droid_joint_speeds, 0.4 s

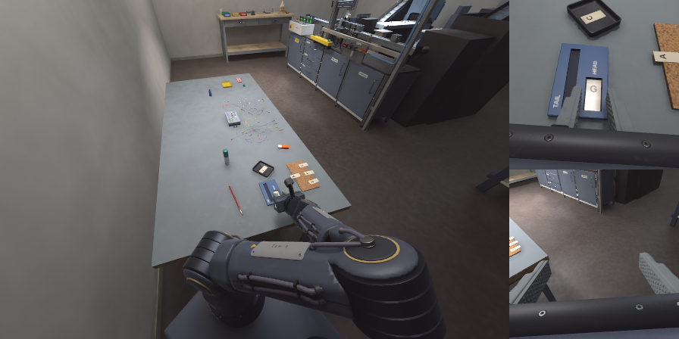R joints 36 -33 -15 133 60 53 73, 323 -334 294, 91 25 -34, 27 -96 1, 110. L joints -72 70 -64 128 137 -14 126, 419 233 37, 43 64 -64, 83 -55 0, 30. Torso joints 496. Camera 32 49 658, 52 43 -74, 64 -77 0

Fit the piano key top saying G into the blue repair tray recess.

[0.00, 0.00, 0.00, 0.00, 0.00, 0.00, 0.00, 0.00, -0.51, -0.48, -0.03, 0.00, 0.15, -0.74, -0.26, 0.37, -0.001]
